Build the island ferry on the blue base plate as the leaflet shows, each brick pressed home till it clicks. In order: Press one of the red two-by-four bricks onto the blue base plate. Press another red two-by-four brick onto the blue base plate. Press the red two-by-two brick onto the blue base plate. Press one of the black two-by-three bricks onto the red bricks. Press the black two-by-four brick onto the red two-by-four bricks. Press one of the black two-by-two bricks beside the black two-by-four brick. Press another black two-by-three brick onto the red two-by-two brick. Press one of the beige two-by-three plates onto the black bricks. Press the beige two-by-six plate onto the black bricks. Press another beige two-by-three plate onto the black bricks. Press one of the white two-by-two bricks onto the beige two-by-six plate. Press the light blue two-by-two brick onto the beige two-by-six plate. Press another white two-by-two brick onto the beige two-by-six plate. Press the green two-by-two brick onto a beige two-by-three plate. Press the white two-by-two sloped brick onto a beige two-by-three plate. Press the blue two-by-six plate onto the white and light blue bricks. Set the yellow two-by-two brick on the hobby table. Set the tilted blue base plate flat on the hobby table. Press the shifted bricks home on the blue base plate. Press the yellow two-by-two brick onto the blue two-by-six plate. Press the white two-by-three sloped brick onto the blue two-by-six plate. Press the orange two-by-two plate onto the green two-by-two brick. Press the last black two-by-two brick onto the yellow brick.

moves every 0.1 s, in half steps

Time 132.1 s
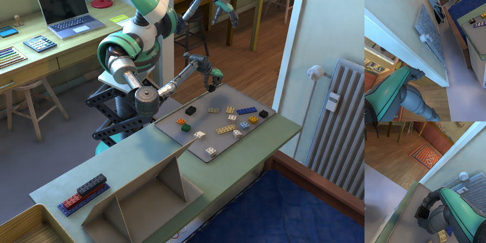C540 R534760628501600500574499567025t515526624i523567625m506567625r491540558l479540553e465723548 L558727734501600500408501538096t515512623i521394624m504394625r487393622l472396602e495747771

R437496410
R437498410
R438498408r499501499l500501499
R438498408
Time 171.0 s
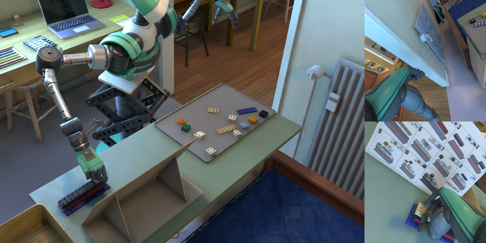C540 R423768486502600500566498425011t517529606i518565607m506545563r489543556l478542551e367695574 L558728735501600500408501538096t515512623i521394624m504394625r487393622l472396602e495747771

hold
R499506502500500500500
hold
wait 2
R499504502
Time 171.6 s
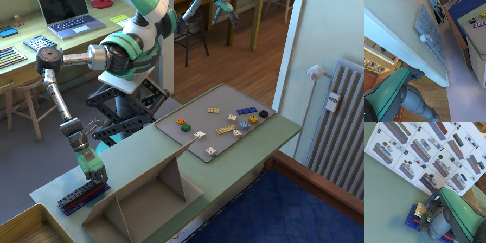C540 R423768486503600499566498425011t517529606i518565607m506545563r489543556l478542551e366695574 L558727734501600500408501538096t515512623i521394624m504394625r487393622l472396602e495747771

R499502502
R499502502501502502500
hold
hold
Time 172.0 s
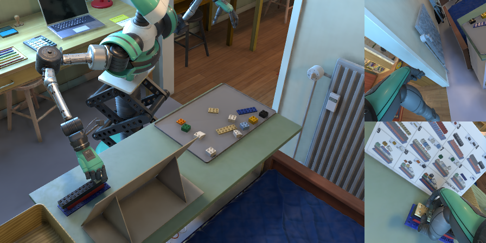C540 R423767486502600499566498425011t517529606i518565607m506545563r489543556l478542551e367694574 L558727734501600500408501538096t515512623i521394624m504394625r487393622l472396602e495747771

R498506501
hold
hold
R498502501502502499500
R498498501
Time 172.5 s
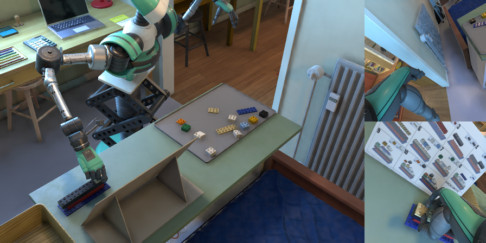C540 R422767487502600500565498424011t517529606i518565607m506545563r489543556l478542551e367694574 L558728734501600500408501538096t515512623i521394624m504394625r487393622l472396602e495747771

hold
hold
R500502500
hold
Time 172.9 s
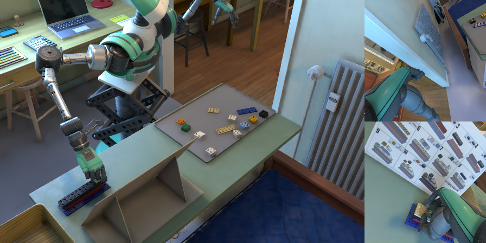C540 R422767487502600500565499424011t517529606i518565608m506545563r489543556l478542551e366694574 L558727734501600500408501538096t515512623i521394624m504394625r487393622l472396602e495747771

R500504500
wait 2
R500506500
R499510502499500498500
R499514502498500499500
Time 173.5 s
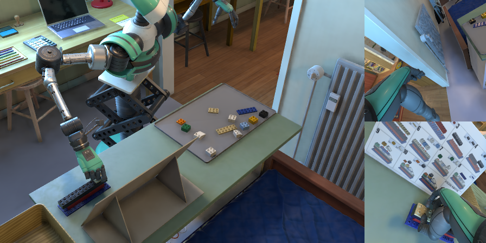C540 R422768487503600499565498424011t517529606i518565607m506545563r489543556l478542551e366695574 L558728734501600500408501538096t515512623i521394624m504394625r487393622l472396602e495747771

R499518502
R499522502500500500500
R499526504
R497526505499500498500
